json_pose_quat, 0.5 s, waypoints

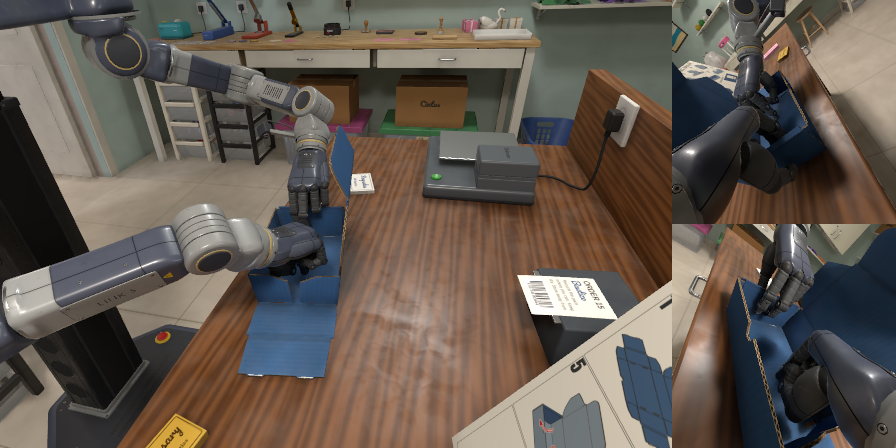R 507 -11 14, 12 24 -96, 42 87 27, 0, tips 21 44 80, 17 52 126, 6 44 74, -10 40 66, -22 39 60. L 474 113 36, 5 -17 -98, -13 98 -18, 16, tips 14 -25 123, 23 -56 125, 6 -56 123, -10 -42 60, -20 -40 55. Base. Camera 707 -505 448, -22 81 -54, 97 23 -4
{"right": {"position": [0.507, -0.011, 0.014], "rotation": [0.032, 0.222, 0.965, 0.133], "gripper": 0.000, "thumb": [0.021, 0.044, 0.080], "index": [0.017, 0.052, 0.126], "middle": [0.006, 0.044, 0.074], "ring": [-0.010, 0.040, 0.066], "little": [-0.022, 0.039, 0.060]}, "left": {"position": [0.474, 0.113, 0.036], "rotation": [0.021, -0.066, 0.994, -0.089], "gripper": 0.016, "thumb": [0.014, -0.025, 0.123], "index": [0.023, -0.056, 0.125], "middle": [0.006, -0.056, 0.123], "ring": [-0.010, -0.042, 0.060], "little": [-0.020, -0.040, 0.055]}, "base": [0.000, 0.000, 0.000]}

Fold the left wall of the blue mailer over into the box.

{"right": {"position": [0.508, -0.011, -0.002], "rotation": [0.027, 0.222, 0.967, 0.119], "index": [0.016, 0.057, 0.127]}, "left": {"position": [0.473, 0.117, 0.023], "rotation": [0.008, -0.069, 0.994, -0.088], "gripper": 0.000, "thumb": [0.014, -0.026, 0.123], "index": [0.020, -0.042, 0.117], "middle": [0.005, -0.043, 0.116], "ring": [-0.010, -0.040, 0.062], "little": [-0.020, -0.040, 0.056]}}
